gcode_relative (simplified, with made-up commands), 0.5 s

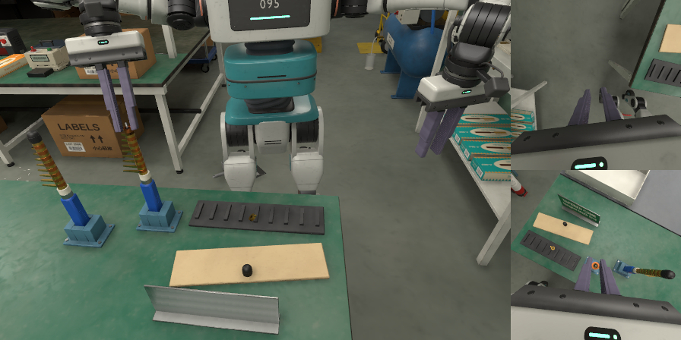R 468 -303 283, 39 8 -92, 20 -98 0, 18. L 457 324 177, -10 -3 -99, 21 -98 0, 26. Base. Camera 1028 -31 590, -79 -3 -62, 1 100 -6

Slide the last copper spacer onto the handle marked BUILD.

T1 G91 G1 X0.1 Y-0.2 Z-3.1 A0.0 B0.0 C0.0 S28.4
